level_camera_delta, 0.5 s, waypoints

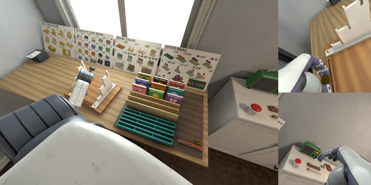R 594 372 47, 32 85 42, 50 -53 68, 96, tips 15 -12 123, 21 106 124, 4 106 125, -13 107 122, -28 104 102. L -390 634 483, 1 100 0, 98 -1 -22, 19, tips 15 -29 125, 24 -62 125, 6 -64 125, -10 -43 56, -22 -42 51. Base. Head 37 52. Camera 750, 0 79 61, 100 0 0

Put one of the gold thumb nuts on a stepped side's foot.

R500500500500500500500t500500500i500500500m500500500r500500500l500500500 L386501546500447501486t501488497i499505499m500507497r500500500l500500500 B500500500
